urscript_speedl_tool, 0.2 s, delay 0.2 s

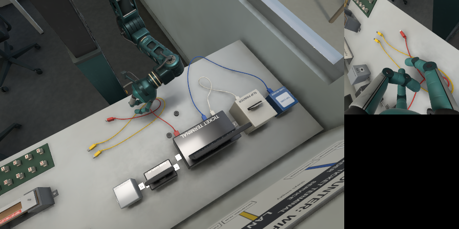R -192 690 308, -56 78 -27, 59 61 53, 27, tips 0 29 107, 15 9 152, -16 9 152. Base. Camera 798, -4 93 37, 100 5 0

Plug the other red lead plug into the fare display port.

speedl(in_tool([0.055, -0.039, 0.112, -0.05, 0.12, 0.54]), a=5)
rq_move(209)
set_thumb([0.000, 0.000, 0.000])
set_index([0.000, 0.000, 0.000])
set_middle([0.000, 0.000, 0.000])
set_base([0.000, 0.000, 0.00])
